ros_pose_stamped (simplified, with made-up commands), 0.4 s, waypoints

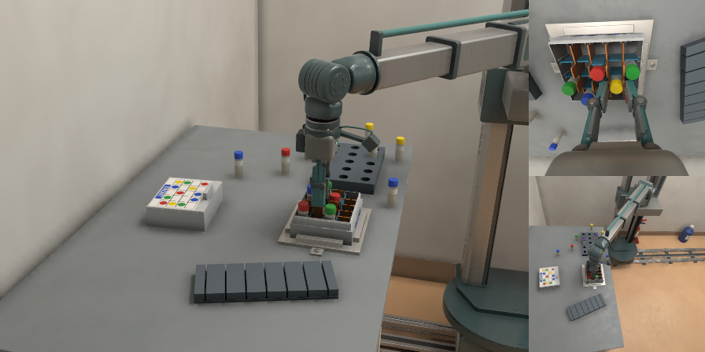R 750 -532 86, 0 0 -100, 100 -3 -1, 27. Base. Camera 1861 -372 635, -88 -22 -41, -24 97 0
pose: {position: {x: 0.7500, y: -0.5324, z: 0.0858}, orientation: {x: -0.717, y: -0.697, z: 0.001, w: 0.003}}
gripper: {position: 0.0272}
base: {forward: 0.0000, left: 0.0000, turn_left: 0.000}

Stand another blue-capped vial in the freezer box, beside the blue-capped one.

pose: {position: {x: 0.7473, y: -0.5300, z: 0.1069}, orientation: {x: -0.726, y: -0.687, z: 0.001, w: 0.003}}
gripper: {position: 0.0362}
base: {forward: 0.0000, left: -0.0002, turn_left: 0.000}
